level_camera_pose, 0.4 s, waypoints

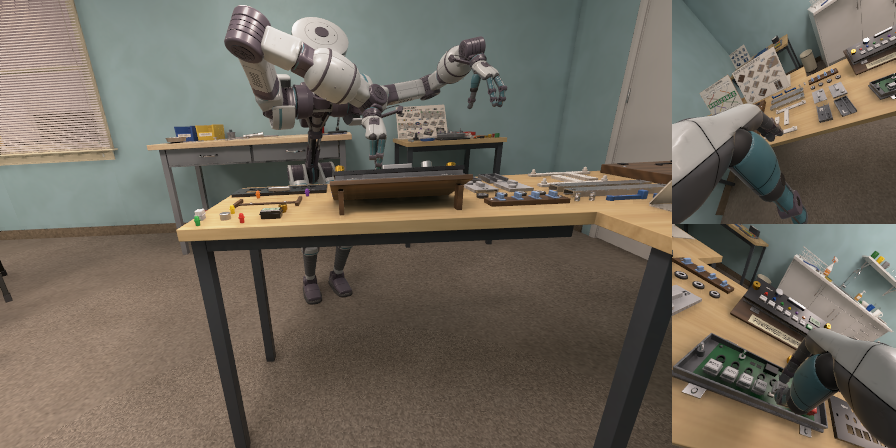R 134 140 1029, -1 100 -5, -14 -5 -99, 2, tips 21 42 153, 24 73 155, 9 56 78. L 600 -50 1321, 0 100 0, -30 0 95, 119, tips 22 14 152, 30 -130 154, 6 -130 154. Base. Camera 969, -2 31 95, 100 5 0
R534535507499600495486495401002t500500500i500500500m500500500 L650487580500600500470500595119t500500500i500500500m500500500 B500500500

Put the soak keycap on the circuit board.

R534538507500600495486495401000t503512497i502487496
